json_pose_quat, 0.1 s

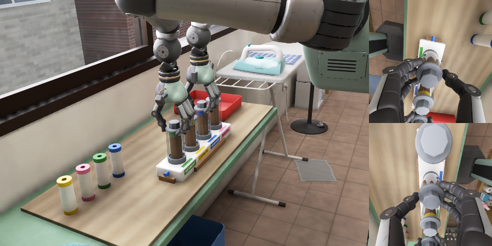R 491 -45 985, 0 1 -100, -99 -10 0, 48, tips 0 -31 144, 23 26 146, 0 35 146, -23 25 146. L 491 136 983, -1 0 -100, 99 11 -1, 48, tips 0 31 144, 23 -23 146, 0 -35 146, -23 -27 146. Base. Camera -43 979 1424, 47 -79 -39, -87 -49 -6
{"right": {"position": [0.491, -0.045, 0.985], "rotation": [0.002, -0.742, 0.670, 0.002], "gripper": 0.048, "thumb": [0.000, -0.031, 0.144], "index": [0.023, 0.026, 0.146], "middle": [0.000, 0.035, 0.146], "ring": [-0.023, 0.025, 0.146]}, "left": {"position": [0.491, 0.136, 0.983], "rotation": [0.003, -0.668, -0.744, 0.002], "gripper": 0.048, "thumb": [0.000, 0.031, 0.144], "index": [0.023, -0.023, 0.146], "middle": [0.000, -0.035, 0.146], "ring": [-0.023, -0.027, 0.146]}, "base": [0.000, 0.000, 0.000]}

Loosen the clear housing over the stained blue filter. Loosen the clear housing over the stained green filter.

{"right": {"position": [0.489, -0.044, 0.985], "rotation": [0.001, -0.878, 0.479, 0.001], "gripper": 0.033, "thumb": [0.000, 0.004, 0.129], "index": [0.023, 0.008, 0.140], "middle": [0.000, 0.008, 0.139], "ring": [-0.023, 0.008, 0.141]}, "left": {"position": [0.491, 0.134, 0.984], "rotation": [-0.001, -0.477, -0.879, -0.001], "gripper": 0.033, "thumb": [0.000, -0.003, 0.130], "index": [0.023, -0.008, 0.141], "middle": [0.000, -0.009, 0.140], "ring": [-0.023, -0.005, 0.140]}}
